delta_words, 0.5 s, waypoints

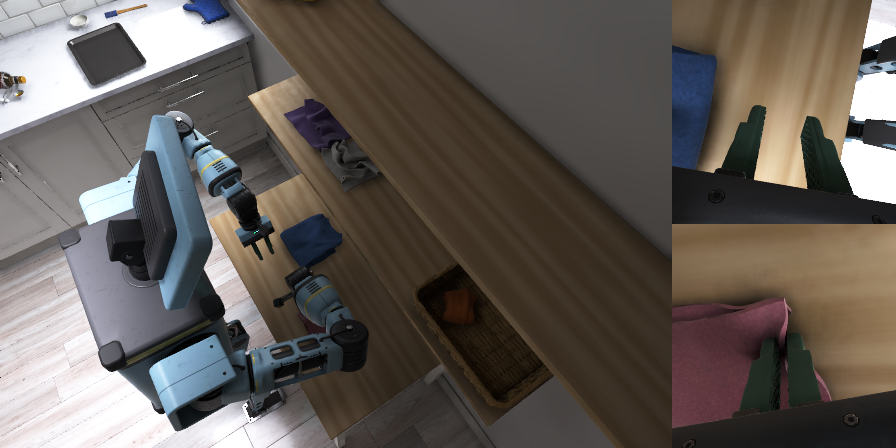R -112 1419 486, 5 99 -9, -61 10 79, 8. L -251 1303 642, 25 89 -39, -85 0 -53, 31. Base. Camera 2236, -1 87 50, 100 1 0

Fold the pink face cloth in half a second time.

R right 7 up 27 near 9 tipaway 3 tipleft 2 open 1 L right 0 B500500500
